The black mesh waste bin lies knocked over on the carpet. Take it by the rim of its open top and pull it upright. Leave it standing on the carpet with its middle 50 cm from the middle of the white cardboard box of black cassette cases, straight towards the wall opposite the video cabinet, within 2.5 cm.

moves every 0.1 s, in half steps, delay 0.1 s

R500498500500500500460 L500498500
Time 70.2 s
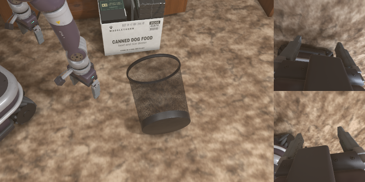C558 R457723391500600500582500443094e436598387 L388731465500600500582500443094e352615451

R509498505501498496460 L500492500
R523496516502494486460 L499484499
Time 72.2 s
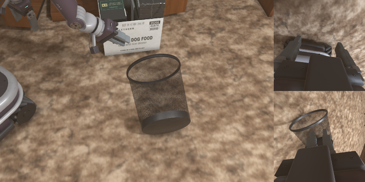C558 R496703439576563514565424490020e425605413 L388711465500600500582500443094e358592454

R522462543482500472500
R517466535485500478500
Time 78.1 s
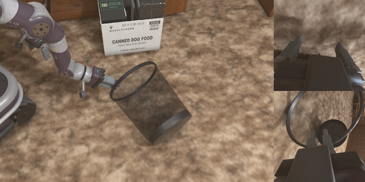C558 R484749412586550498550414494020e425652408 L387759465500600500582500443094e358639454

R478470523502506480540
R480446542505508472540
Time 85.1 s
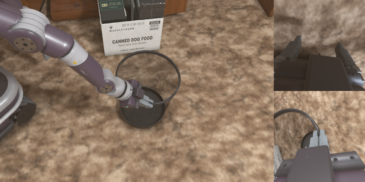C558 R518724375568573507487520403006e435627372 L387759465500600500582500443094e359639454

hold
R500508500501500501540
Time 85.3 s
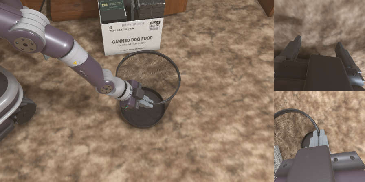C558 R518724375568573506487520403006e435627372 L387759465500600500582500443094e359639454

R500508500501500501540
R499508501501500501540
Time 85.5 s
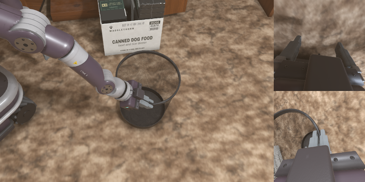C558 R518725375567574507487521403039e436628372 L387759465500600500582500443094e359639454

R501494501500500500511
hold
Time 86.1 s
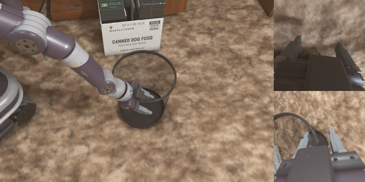C558 R517727376567574505488518402050e435631373 L387759465500600500582500443094e359639454

R489532509486496498500
R490526507487496496490
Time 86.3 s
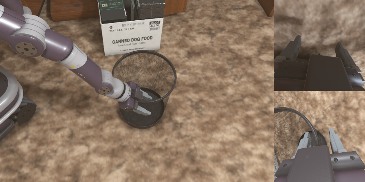C558 R516731377568573503490513401050e433635374 L387759465500600500582500443094e359639454

R492520506490498496500
R494510503494498497500
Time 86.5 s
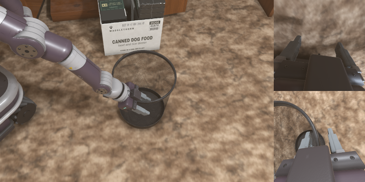C558 R516733377569573501491510401040e432637375 L387759465500600500582500443094e359639454

hold
hold
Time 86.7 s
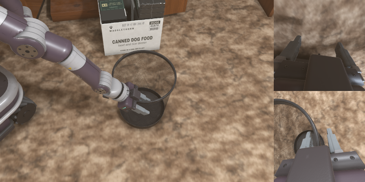C558 R516733378569572501492509401040e432638375 L387759465500600500582500443094e359639454

hold
R497502500499500499460
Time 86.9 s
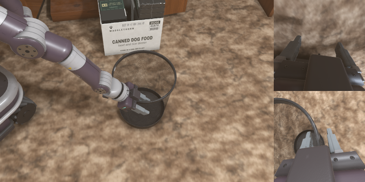C558 R515733378569573501492509401040e432638375 L387759465500600500582500443094e359639454

hold
hold
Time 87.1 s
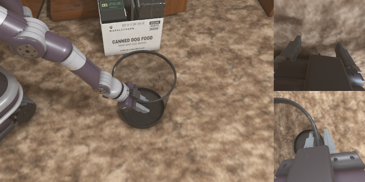C558 R515733378569573501492508401011e432637376 L387759465500600500582500443094e359639454

hold
R497506497
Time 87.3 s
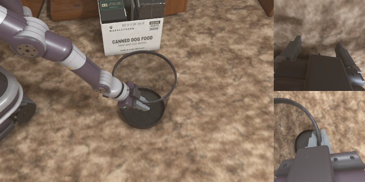C558 R516733378569573501491509401012e432637376 L387759465500600500582500443094e359639454

hold
hold
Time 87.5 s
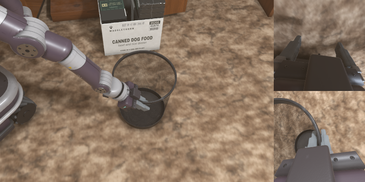C558 R516733378569573501491509401012e432637376 L387759465500600500582500443094e359639454

R496496496500500497500
R496488496503500494500e487498493
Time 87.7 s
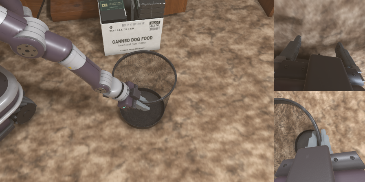C558 R515733378569572501491510401011e432637376 L387759465500600500582500443094e359639454

R499474499508498494500e487490490
R504464498513498495500e497478486 Le500500500
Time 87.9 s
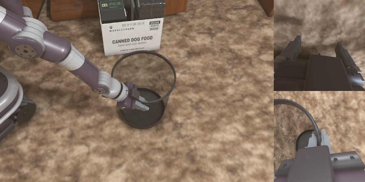C558 R515731378570571503491513401011e430636375 L387759465500600500582500443094e359639454

R511464494514500497500
R514472491514500497500
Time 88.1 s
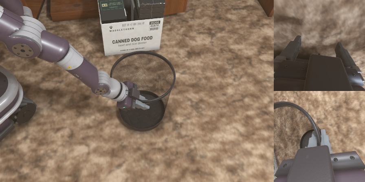C558 R516728377570571507492517402011e431634373 L388759465500600500582500443094e359639454

R518478487
R517488485504502498500
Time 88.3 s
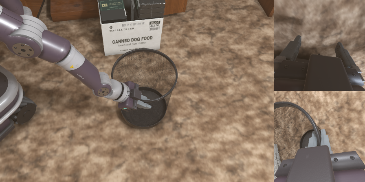C558 R518727376571570509493520402011e433632371 L388759465500600500582500443094e359639454

R511492491504502498500
hold
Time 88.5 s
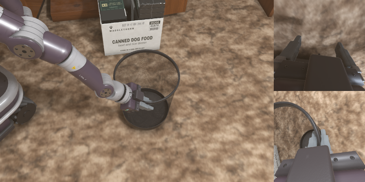C558 R519726375571570508492520402011e433633371 L387759465500600500582500443094e359639454

R499492501506500500500
hold
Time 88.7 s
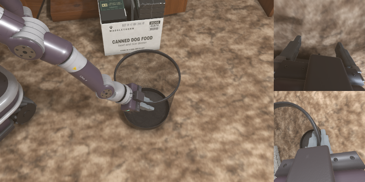C558 R519726375571570509492520402011e434632371 L387759465500600500582500443094e359639454

hold
R503508503504500501500
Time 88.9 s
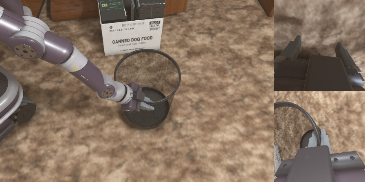C558 R519726375571570509492520402011e434632371 L387759465500600500582500443094e359639454

R507520507504500504500
R504526507504500504500
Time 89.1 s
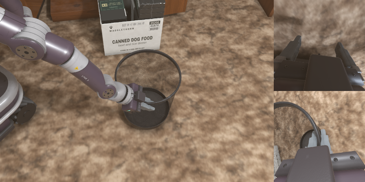C558 R521729375569572509491521403011e435635371 L387759465500600500582500443094e359639454

R499520504
R496512502
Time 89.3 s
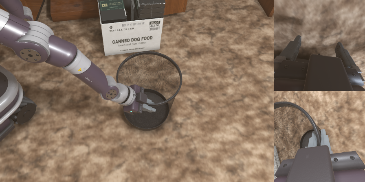C558 R521732375569572509491521403011e436637371 L387759465500600500582500443094e359639454

R497504500
R497498503
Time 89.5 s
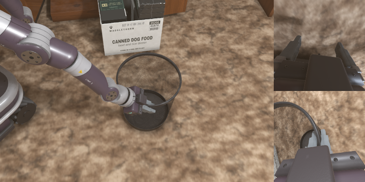C558 R521733375569572509491521403011e436638371 L387759465500600500582500443094e359639454

R497496503
hold
hold
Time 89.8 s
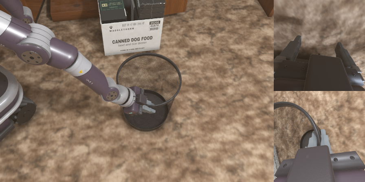C558 R521733375568572509491521403011e436638371 L387759465500600500582500443094e359639454

R497498503501500499534
hold
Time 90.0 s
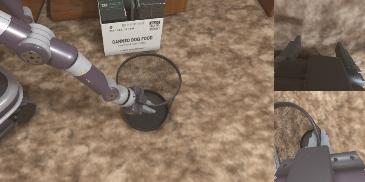C558 R521733375569572509491520402023e436639371 L387759465500600500582500443094e359639454

hold
hold
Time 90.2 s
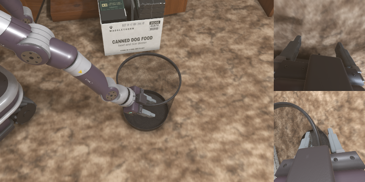C558 R521733376569572509491521403045e436639371 L387759465500600500582500443094e359639454

R496488499500500500515
R491468497
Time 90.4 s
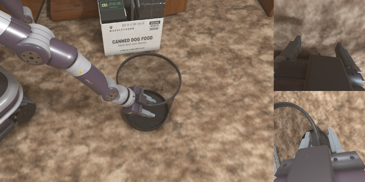C558 R521732376569572509491521403060e436638371 L387759465500600500582500443094e359639454

R487442499
R483420498
